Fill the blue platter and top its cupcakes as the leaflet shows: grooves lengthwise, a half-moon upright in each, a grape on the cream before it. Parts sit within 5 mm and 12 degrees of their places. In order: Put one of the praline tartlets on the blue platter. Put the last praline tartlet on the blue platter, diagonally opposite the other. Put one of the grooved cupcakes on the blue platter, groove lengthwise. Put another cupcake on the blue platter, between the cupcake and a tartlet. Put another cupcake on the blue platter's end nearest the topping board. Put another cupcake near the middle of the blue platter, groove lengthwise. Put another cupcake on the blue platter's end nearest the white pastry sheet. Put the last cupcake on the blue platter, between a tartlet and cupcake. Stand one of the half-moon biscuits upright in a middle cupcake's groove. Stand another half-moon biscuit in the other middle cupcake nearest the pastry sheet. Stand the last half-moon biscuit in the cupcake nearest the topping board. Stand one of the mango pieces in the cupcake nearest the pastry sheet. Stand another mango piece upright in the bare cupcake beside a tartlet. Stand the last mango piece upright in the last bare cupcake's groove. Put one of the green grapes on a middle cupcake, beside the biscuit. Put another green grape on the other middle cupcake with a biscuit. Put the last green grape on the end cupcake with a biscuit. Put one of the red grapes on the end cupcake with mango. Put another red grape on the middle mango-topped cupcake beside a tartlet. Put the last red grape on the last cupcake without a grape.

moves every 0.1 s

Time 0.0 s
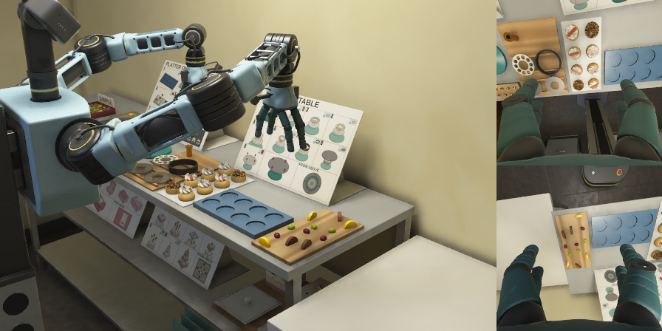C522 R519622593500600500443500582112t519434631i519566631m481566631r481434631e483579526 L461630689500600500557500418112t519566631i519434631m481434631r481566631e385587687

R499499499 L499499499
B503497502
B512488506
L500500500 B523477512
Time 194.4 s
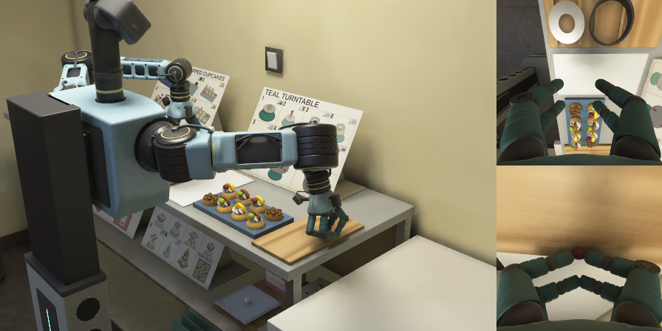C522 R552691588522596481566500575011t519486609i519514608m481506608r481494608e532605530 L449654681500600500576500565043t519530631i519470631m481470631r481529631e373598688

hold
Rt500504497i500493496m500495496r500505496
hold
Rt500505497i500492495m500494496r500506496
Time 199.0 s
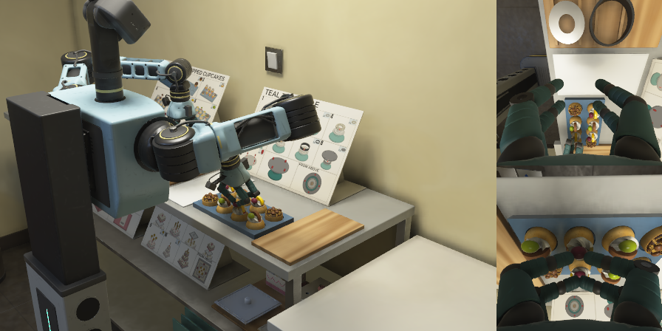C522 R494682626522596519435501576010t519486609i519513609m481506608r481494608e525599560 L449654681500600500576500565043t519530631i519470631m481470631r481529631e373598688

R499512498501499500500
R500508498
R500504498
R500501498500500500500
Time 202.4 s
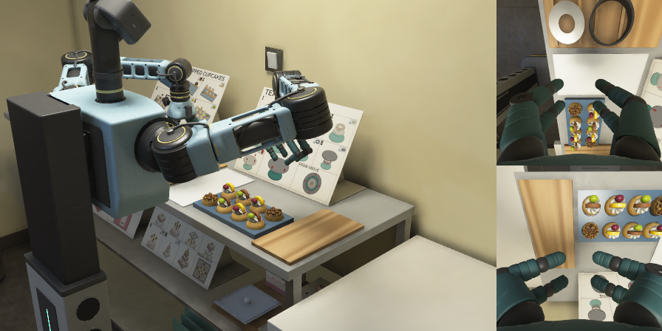C522 R524649618500600500434500575030t519477609i519523609m481523609r481477609e529590542 L449654681500600500576500565043t519530631i519470631m481470631r481529631e373598688

hold
hold
hold
hold
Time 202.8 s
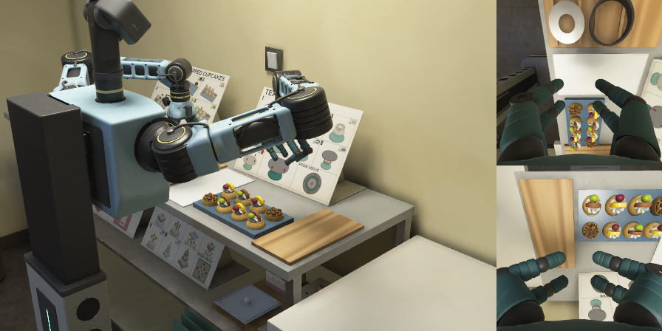C522 R525649618500600500434500575030t519477609i519523609m481523609r481477609e529590542 L449654681500600500576500565043t519530631i519470631m481470631r481529631e373598688

hold
hold
hold
hold
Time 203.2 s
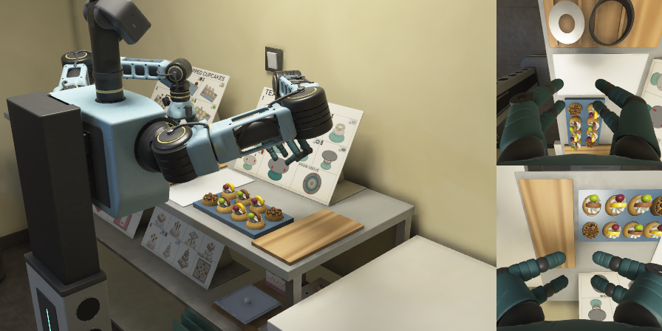C522 R525649618500600500434500575030t519477609i519523609m481523609r481477609e529590542 L449654681500600500576500565043t519530631i519470631m481470631r481529631e373598688

done
